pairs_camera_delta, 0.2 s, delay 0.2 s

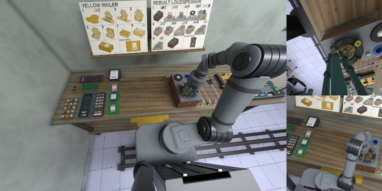R 336 -18 741, 0 53 85, -49 -74 46, 35. Base. Camera 1613, 0 -53 -85

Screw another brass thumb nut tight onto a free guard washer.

position x=+0 y=+0 z=+1 rotation rx=-0.1 ry=-2.9 rz=-4.8 grip=-19 | base forward=+0 left=+0 turn_left=+0.0
